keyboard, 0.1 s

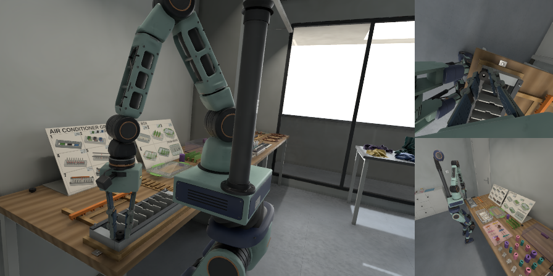R -208 375 577, 0 100 0, -99 0 -12, 24. Base. Camera 1211, 1 17 98, 100 -8 0

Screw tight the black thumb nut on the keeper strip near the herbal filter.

> e12 x24
